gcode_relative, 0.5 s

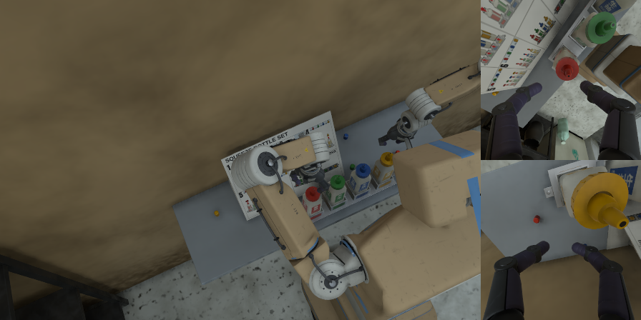R 374 -198 957, 20 0 -98, 27 96 6, 32, tips 0 -25 145, 0 24 146. L 328 154 1038, 1 -1 -100, -76 -65 0, 56, tips 0 37 146, 0 -36 147. Base. Camera -113 416 2286, 45 -7 -89, -40 -91 -13

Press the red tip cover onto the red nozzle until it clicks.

T1 G91 G1 X5.9 Y-54.8 Z-72.2 A-5.8 B-13.3 C12.5 S27.0
T1 M100 (thumb) 0.0 -1.8 0.8
T1 M100 (index) 0.0 2.2 1.4
T2 G91 G1 X3.0 Y112.6 Z17.4 A0.0 B0.0 C0.0 S56.2
